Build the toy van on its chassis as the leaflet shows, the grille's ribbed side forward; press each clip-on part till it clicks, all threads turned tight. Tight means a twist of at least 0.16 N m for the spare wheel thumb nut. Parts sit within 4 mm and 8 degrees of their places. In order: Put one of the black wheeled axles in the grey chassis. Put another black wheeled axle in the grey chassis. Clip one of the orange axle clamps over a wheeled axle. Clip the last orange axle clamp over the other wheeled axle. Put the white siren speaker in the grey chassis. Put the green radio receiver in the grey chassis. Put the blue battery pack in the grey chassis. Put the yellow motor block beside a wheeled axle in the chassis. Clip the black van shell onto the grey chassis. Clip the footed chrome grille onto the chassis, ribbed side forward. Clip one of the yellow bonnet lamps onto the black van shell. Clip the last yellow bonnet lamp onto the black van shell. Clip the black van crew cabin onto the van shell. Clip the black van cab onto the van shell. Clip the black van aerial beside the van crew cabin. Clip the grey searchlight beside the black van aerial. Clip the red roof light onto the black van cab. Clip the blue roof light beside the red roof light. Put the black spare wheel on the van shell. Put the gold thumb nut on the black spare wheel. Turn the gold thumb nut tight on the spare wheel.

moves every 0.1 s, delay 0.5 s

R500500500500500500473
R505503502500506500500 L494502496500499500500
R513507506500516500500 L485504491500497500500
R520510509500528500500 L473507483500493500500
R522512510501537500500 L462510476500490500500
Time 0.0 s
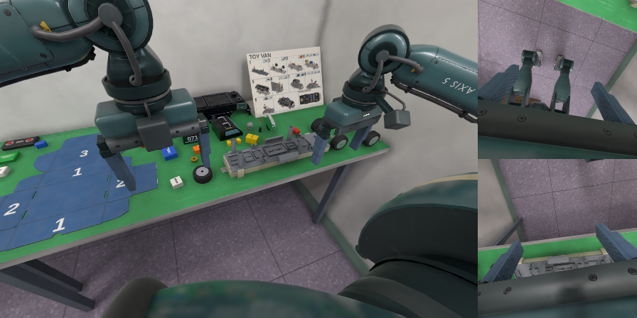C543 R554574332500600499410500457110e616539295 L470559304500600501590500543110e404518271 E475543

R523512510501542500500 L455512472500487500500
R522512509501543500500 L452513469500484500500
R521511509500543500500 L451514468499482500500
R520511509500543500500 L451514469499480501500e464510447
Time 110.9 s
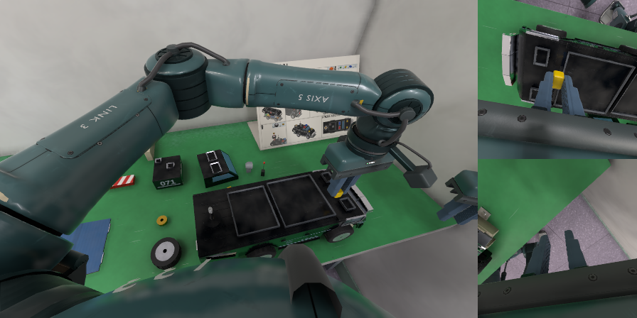C545 R617601300500600500596500473023e633536228 L556586309501600501403501475014e483532316 E516546

hold
hold
L500503500500500501500
L500506500
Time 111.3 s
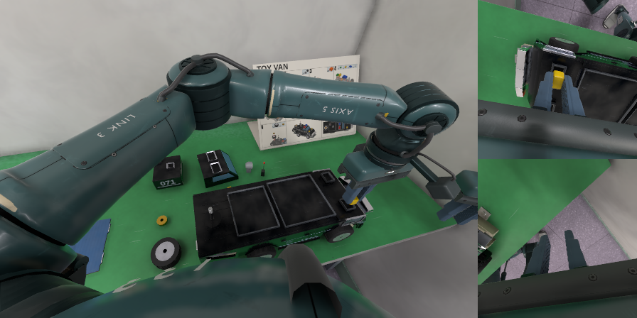C546 R617601300500600500596500473023e633536228 L561590308501600501403502475014e485533315 E516546

L500508500500500501500
L500508500
L500506500
hold
hold
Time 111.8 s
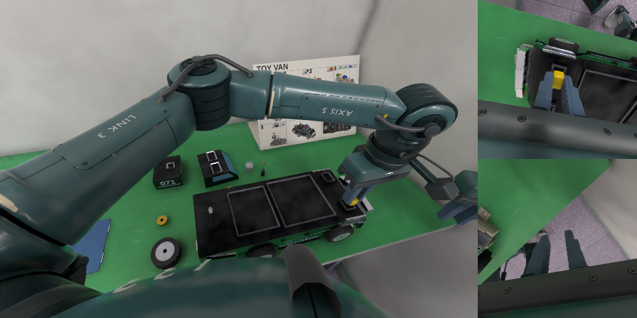C545 R617601300500600500596500473023e633536228 L561591308500600501403501475014e486534315 E516546

L500506500
L500511500
L500515500
L500518500
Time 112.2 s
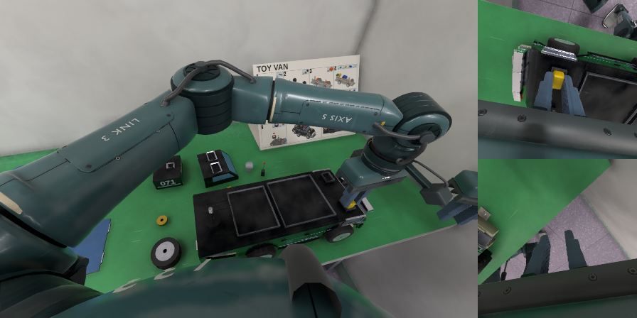C545 R617601300500600500596500473023e633536228 L561593308500600502403500475014e486535315 E516546

L500518500
hold
hold
L500513500
L500508500
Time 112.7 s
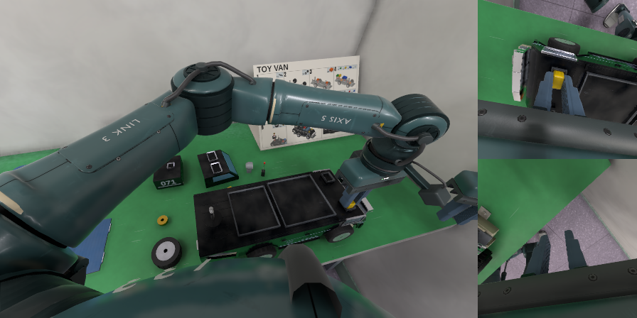C545 R617601300500600500596500473023e633536228 L561594309501600502403501475014e487536315 E516546

L500504500
L500502500
L500501500
L500501500500500500510
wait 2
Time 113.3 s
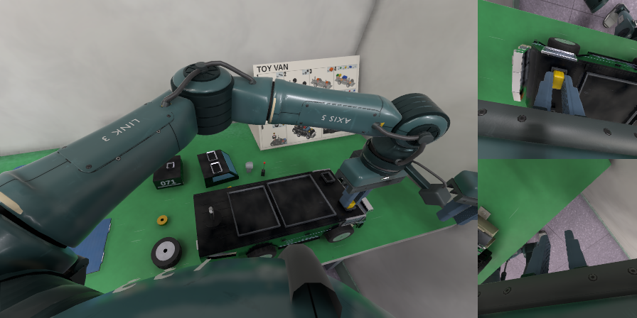C545 R617601300500600500596500473023e633536228 L561593308500600502403501475014e486535315 E516546

hold
L500498500
L500490500
L499479500
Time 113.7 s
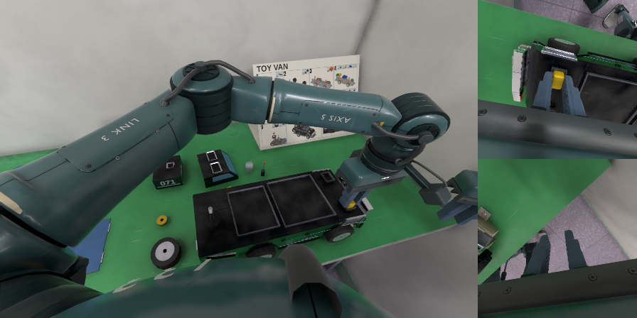C545 R617601300500600500596500473023e633536228 L560593308500600502403501475024e486535315 E516546

L495467502
L487463506500499500511
L472478513500498500500
L457498519500496500500
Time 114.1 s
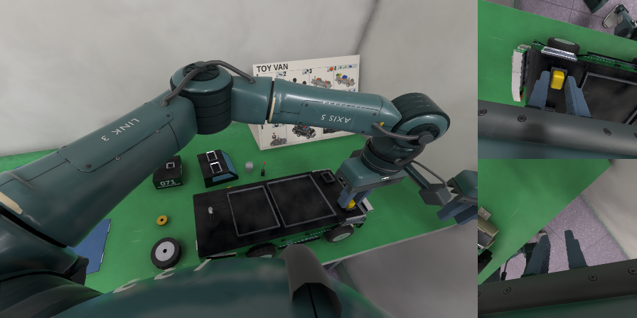C546 R617601300500600500596500473023e633536227 L560592308500600502403501475024e486534315 E516546

L449510522499495500500
L448513522500494500500
L449513521500494501500
L450512521500494501500
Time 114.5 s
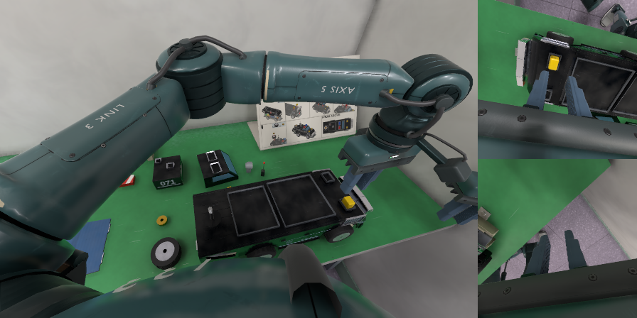C545 R617601300500600500596500473023e633536228 L554579311500600502403501474035e479528318 E516546

L450512522500494500500
L449513522500493500500
L449513522500494500500
L450513521500495500500
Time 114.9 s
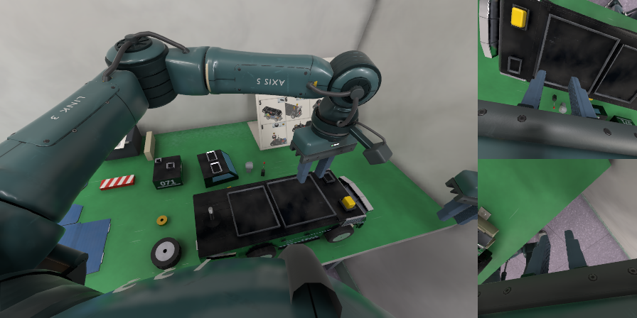C545 R617601300500600500596500473023e633536228 L533584320501600502406501466035e458530325 E516546

L451515521500495501500
L455519519500496501500
L470532513500497500500
L486544506
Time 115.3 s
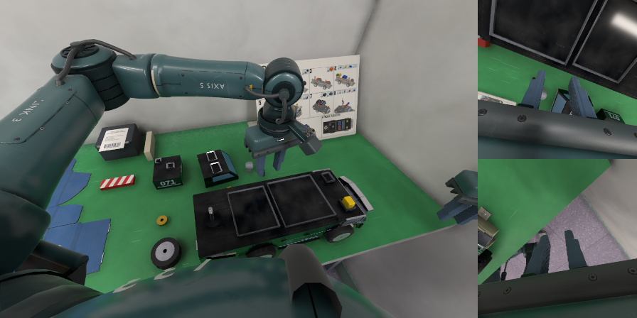C545 R617601300500600500596500473023e633536228 L511589329501600502409502458035e435533325 E516546

L496544502
L499536500
L501525500
L501517500
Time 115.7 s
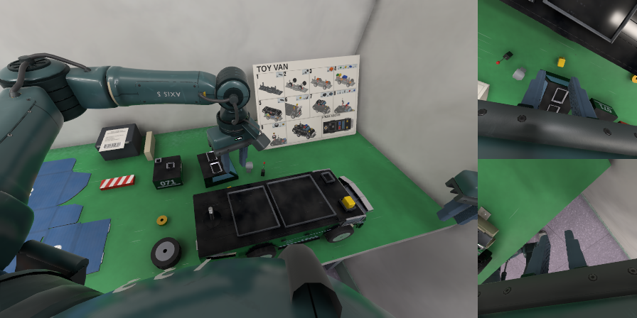C545 R617601300500600500596500473023e633536228 L493598336501600502412502452035e419538322 E516546

L501508500
L500503499
L500500500
hold
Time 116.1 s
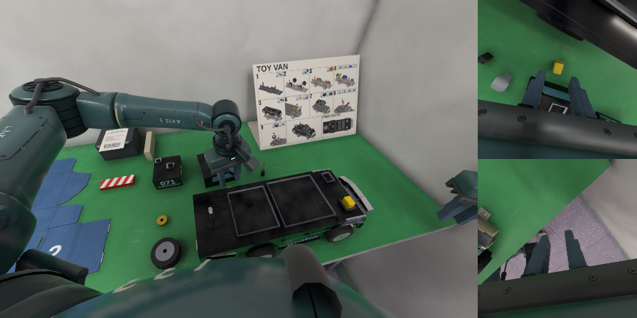C545 R617601300500600500596500473023e633536228 L492614337501600501412501452035e419545321 E516546

L500501500
L500508500500502500500
L499516500500503500500
L499518500e503504500
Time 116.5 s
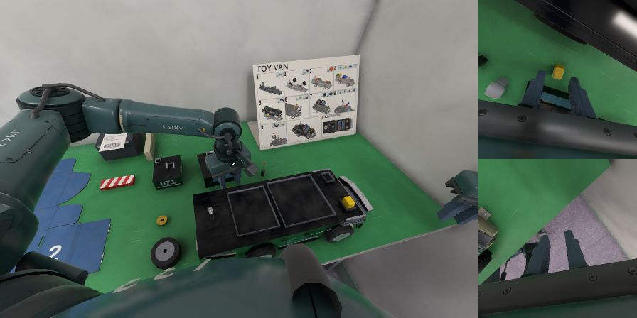C545 R617601300500600500596500473023e633536228 L492616337501600502412501452035e420547321 E516546

L500514500500501500500
L501507500
L500503500
hold
L499500500500500500464
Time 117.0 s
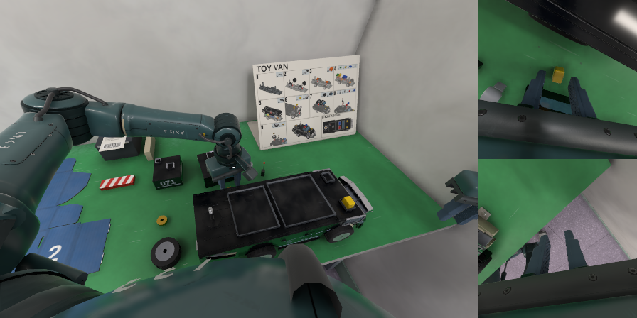C546 R617601300500600500596500473023e633536228 L492622337501600502411501455035e420549321 E516546

hold
L500500500
hold
hold
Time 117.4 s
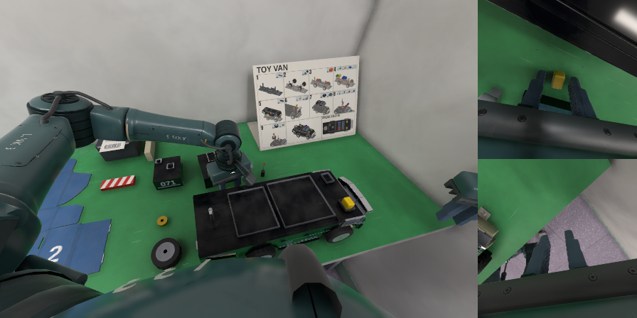C545 R617602300500600500596500473023e633536228 L492624337501600502411501455035e421550321 E516546

hold
hold
hold
L500490500
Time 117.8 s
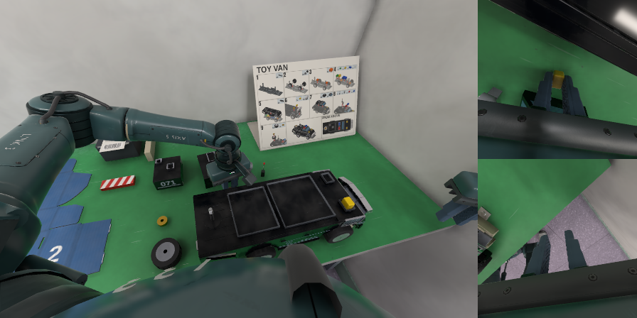C545 R617602300500600500596500473023e633536228 L492624337501600502411501455015e421550321 E516546

L500478500
L500463500
L501454500
L505449500
L512449498
L527457495500502501500
L540468494500504501500
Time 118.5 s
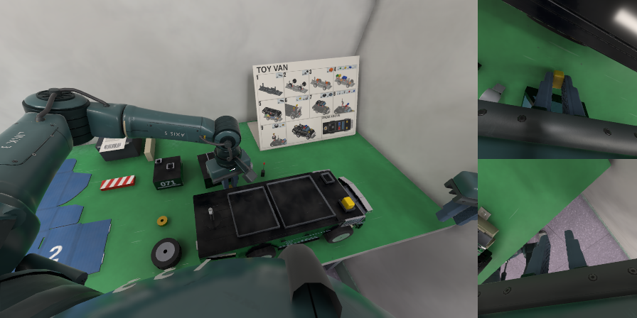C545 R617602300500600500596500473023e633536228 L492618337501600502411501455014e419546321 E516546

L550480493500505500500
L554487492500506499500e552492507
L555492491500506500500e553492503
L555492491500506500500
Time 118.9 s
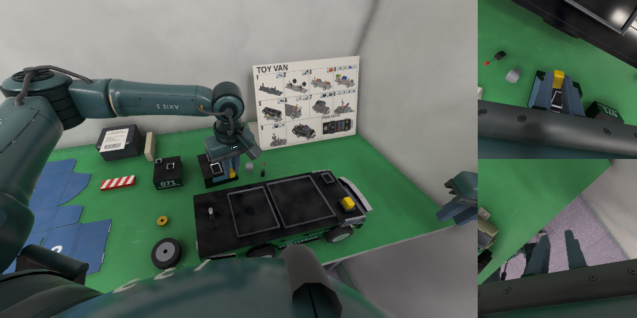C545 R617602300500600500596500473023e633536228 L495597336501600502411502455014e423537323 E516546

L555493492500507499500
L555491492500507499500
L553492492500505499500
L550494492501504500500
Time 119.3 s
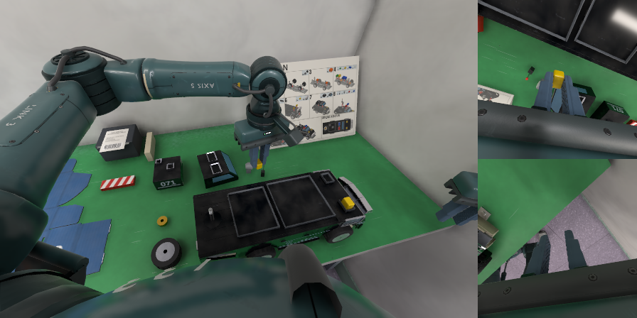C546 R617603300500600500596500473023e633536228 L517589333500600502407501462014e445534326 E516546

L539503494501503500500
L527512496500502499500
L514516499500501499500
L505515500
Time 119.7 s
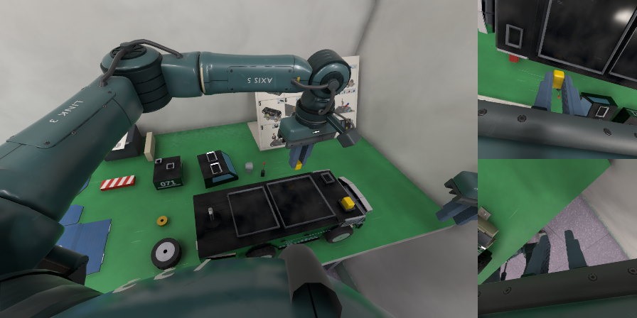C545 R617602300500600500596500473023e633536228 L540585330500600501404500471014e468532322 E516546

L500509501
hold
hold
L500500500
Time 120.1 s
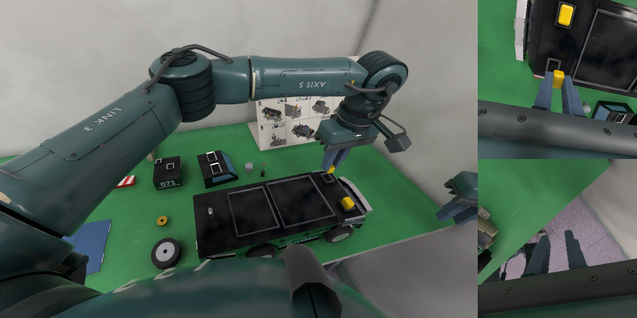C545 R617602300500600500596500473023e633536228 L555587327500600501403501475014e481534317 E516546

hold
L500501501
L499502502
L499505502
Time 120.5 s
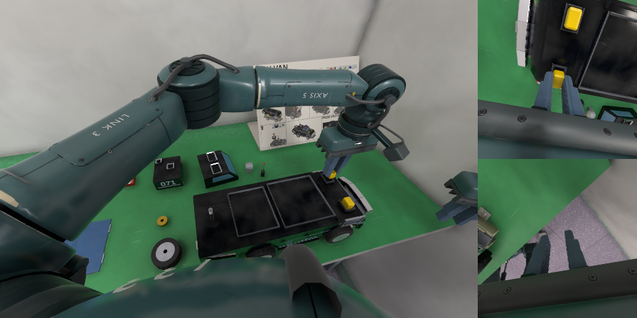C545 R617602300500600500596500473023e633536228 L556590328501600502403501475014e481535318 E516546

L500508501
hold
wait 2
L500506500
L500511500
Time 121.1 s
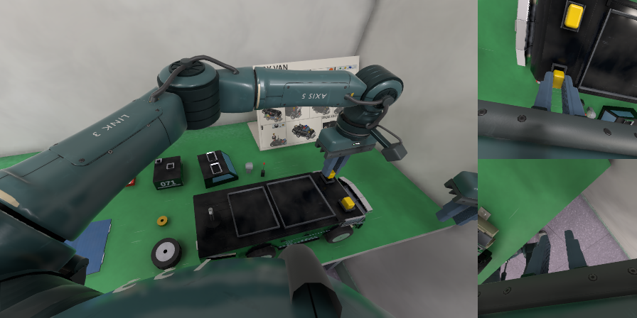C545 R617602300500600500596500473023e633536228 L555592328501600502403501475014e481536318 E516546

L500516500
L500519501
L500520501499500501500
hold
hold
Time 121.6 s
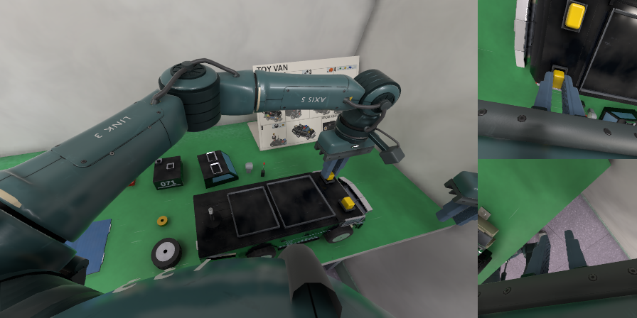C545 R617602300500600500596500473023e633536228 L556593328501600502403501475014e481536318 E516546

hold
L500522501
L500523501
hold
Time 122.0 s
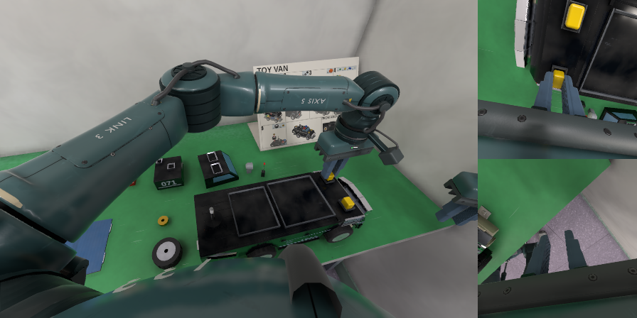C545 R617602301500600501596500473023e633536228 L556593329501600502403501475014e482537318 E516546

hold
L500525501
L500527501
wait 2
L500527501
hold
L500526501
L500518501
L500509501
L500503501
L500497501
L500493501
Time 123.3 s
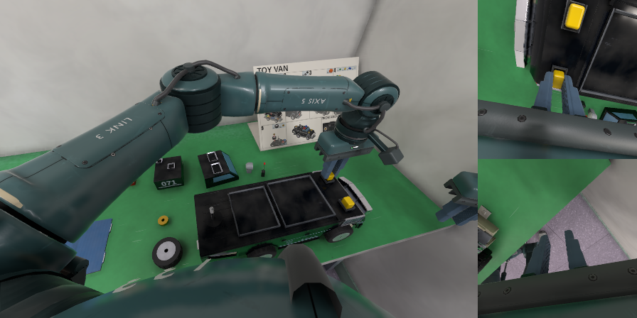C545 R617602301500600501596500473023e633536229 L556593329501600503403502475014e482537318 E516546

L500493501500500500510
L500495501500500500500
hold
hold
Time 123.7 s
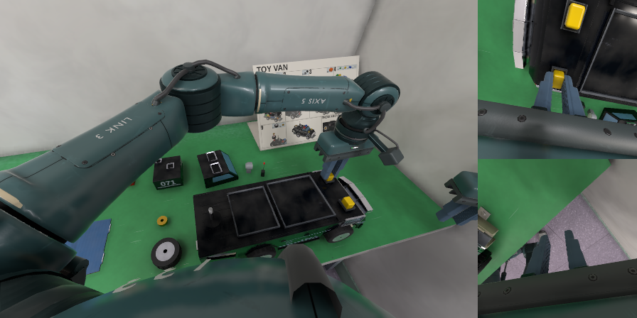C546 R617602300500600500596500473023e633536228 L555593328500600501403500475014e481536317 E516546

hold
L500496500
L500492500
L501492499
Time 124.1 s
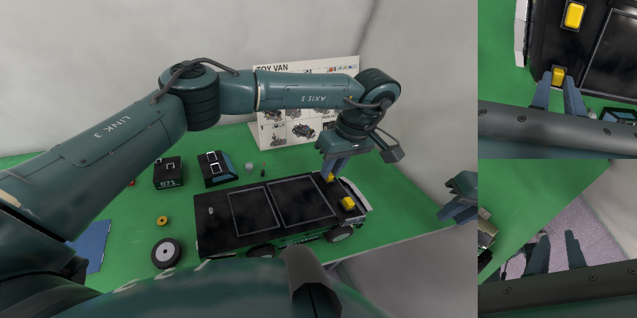C545 R617602300500600500596500473023e633536228 L555592328501600502403501475024e481536318 E516546

L501495498499500500500
L501497498
L500499499
hold
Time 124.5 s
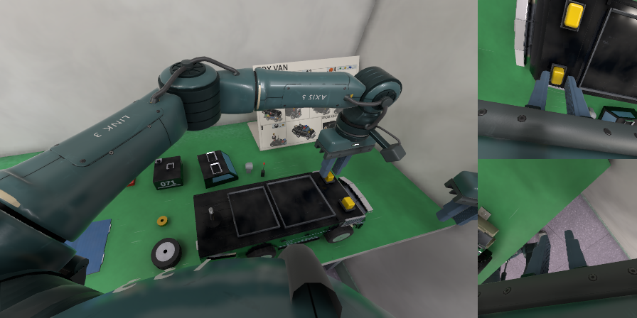C545 R617602300500600500596500473023e633536228 L555590328500600501403501475024e481535317 E516546

L500500500500500500475
hold
hold
L500501500
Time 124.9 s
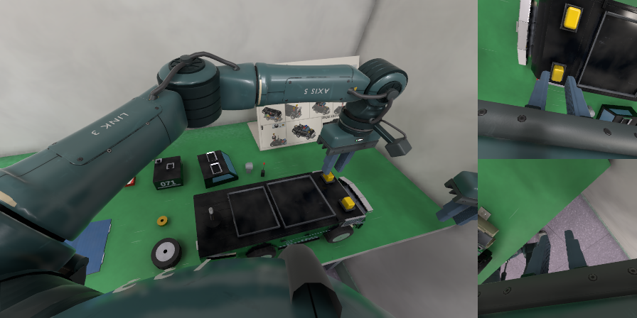C545 R617602300500600500596500473023e633536228 L556588328500600501403500475024e481534317 E516546

hold
hold
hold
L500503500
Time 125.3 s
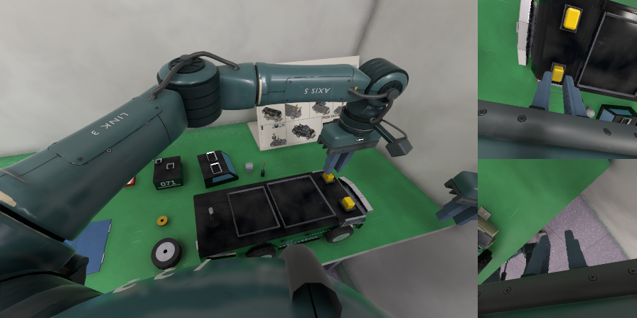C545 R617602300500600500596500473023e633536228 L556588328500600501403500475009e481534317 E516546

L500506500
L500508500
L500508500
L500505500
hold
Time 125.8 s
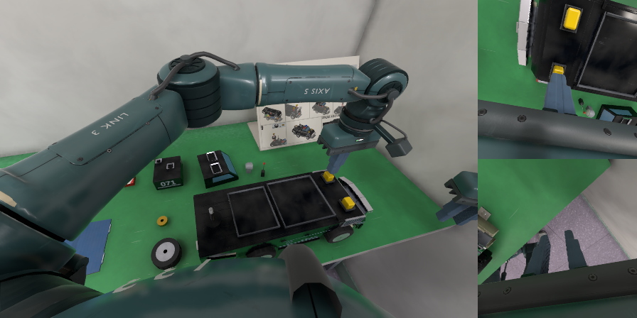C545 R617602300500600500596500473023e633536228 L556588328500600501403500475000e481534317 E516546

hold
L500508500
L500515500
L500520500
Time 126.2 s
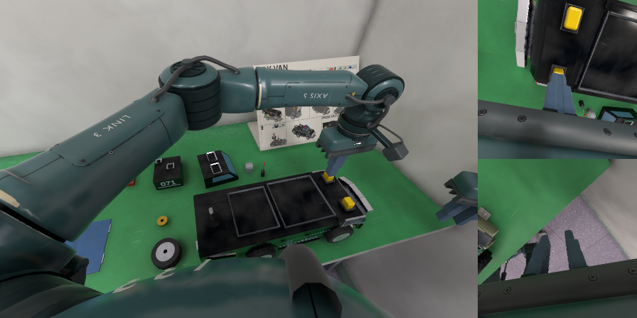C545 R617602300500600500596500473023e633536228 L556591328500600501403500475000e481535317 E516546

R501502501 L500525500
L500526500
hold
hold
hold
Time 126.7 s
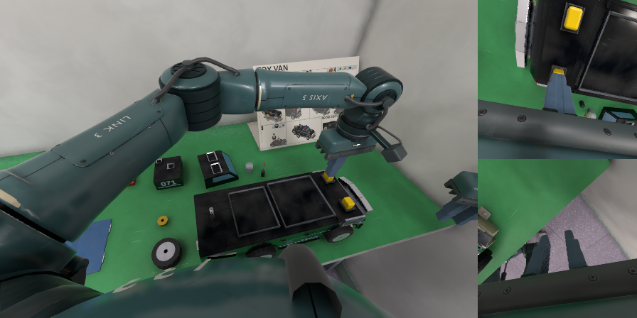C545 R617602301500600500596500473023e633536228 L556592328501600501403501475000e482536318 E516546

L500527500
hold
hold
L500519500
L500512500
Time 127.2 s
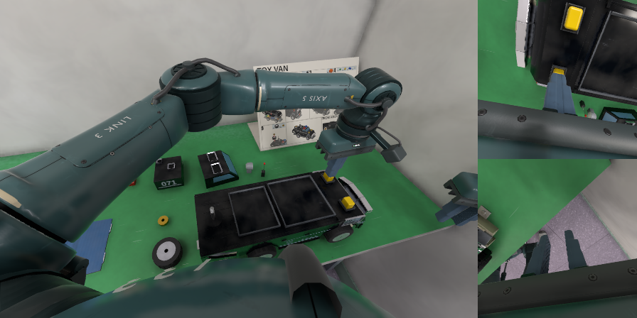C545 R617602301500600501596500473023e633536229 L556592329501600502403502475000e482536318 E516546

L500506500
L500502500
L500501500
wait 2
L500499500
L498490500
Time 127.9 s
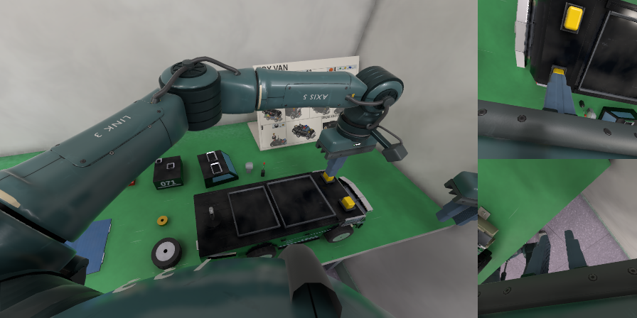C545 R617602300500600500596500473023e633536228 L556591328500600501403500475000e481535317 E516546

L493481502
L477483506
L459491510500500500540
L447500513500500500540
L443507513500500500540
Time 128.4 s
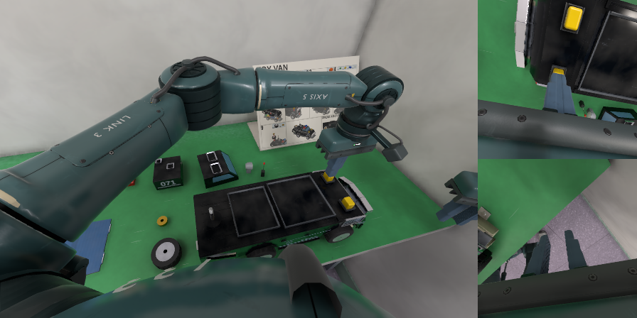C545 R617602300500600500596500473023e633536228 L555591328500600501403500475000e481535317 E516546

L442511513500500500540
L442511513500500500540
L442510513500500501540
L442510513500501501540
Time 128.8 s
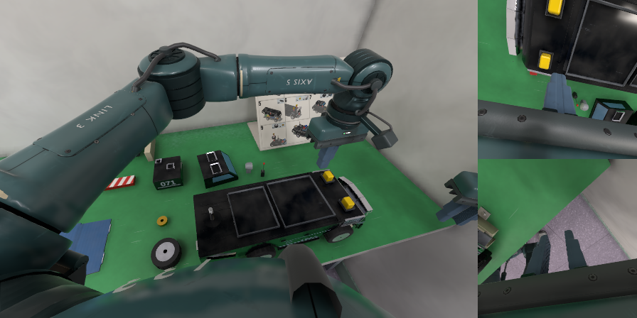C545 R617602300500600500596500473023e633536228 L543585330501600501403501475006e465532323 E516546

L442510513500501501540
L442511513500500500540
L443511513500500500539
L443510513
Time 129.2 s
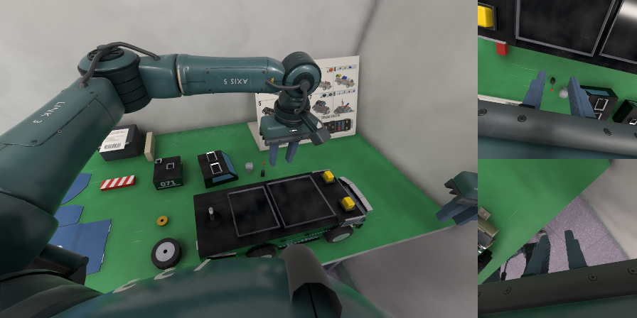C546 R617602300500600500596500473023e633536228 L519589336501600501403501475042e441534326 E516546

L443509514
L443510514
L443510513
L443510513e465500475
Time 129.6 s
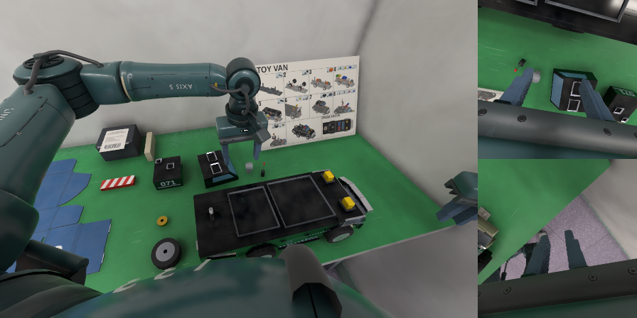C545 R617602300500600500596500473023e633536228 L494593341501600501403501476078e418537321 E516546

L443510513e469498475
L446511512
L457515510
L471520507
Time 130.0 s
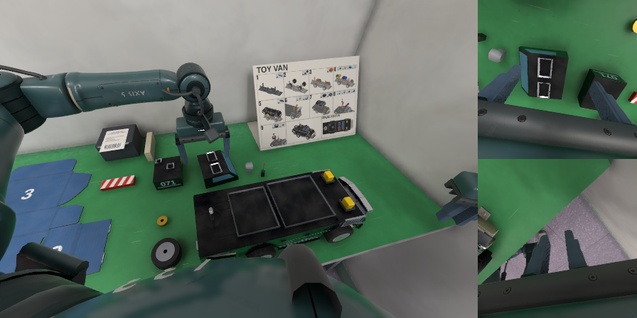C545 R617602300500600500596500473023e633536228 L469598346501600501403501476104e400539311 E516546

L485520504
L495517502
L500510500
hold
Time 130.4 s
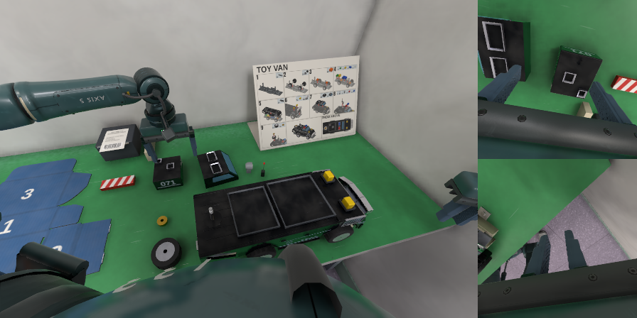C545 R617602300500600500596500473023e633536228 L446602351501600501403501476104e388539301 E516546

hold
L500508499500501500500
L500517499
L500523500
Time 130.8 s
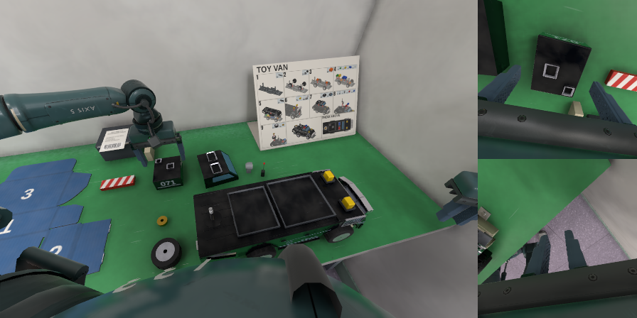C545 R617602300500600500596500473023e633536228 L440610353501600501403501476104e388541300 E516546

L500523500
L500519500
L500514500
hold
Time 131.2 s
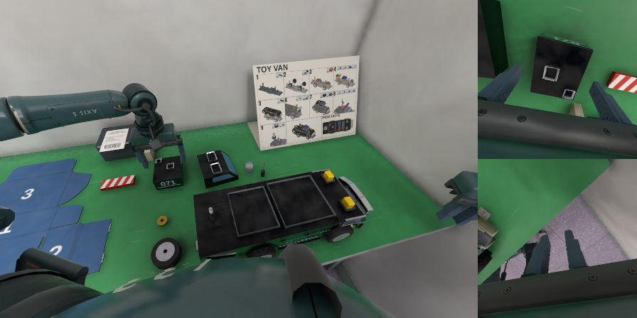C545 R617602300500600500596500473023e633536228 L440612353501600501403501477104e388542301 E516546

L500502500
L500500500
L500500500499500500460
L500500500499500500460
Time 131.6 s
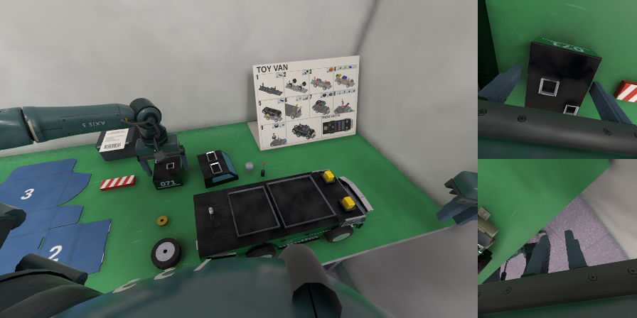C545 R617602300500600500596500473023e633536228 L440621353500600501403501477104e389545302 E516546

L500500500500500500460
L500500500500500500460
L500500500500500500460
L500500500500500500490
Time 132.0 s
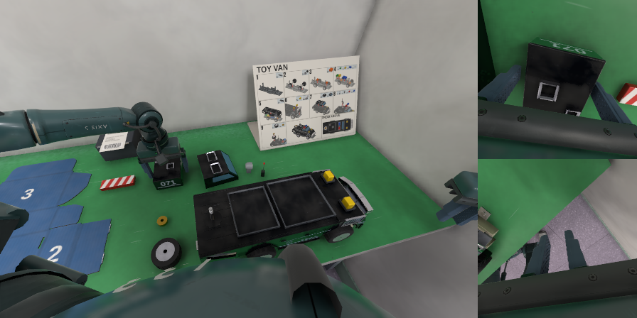C545 R617602300500600500596500473023e633536228 L440622353500600501403501477103e389545302 E516546

L500500500500500500490
L500500500500500500490
hold
hold
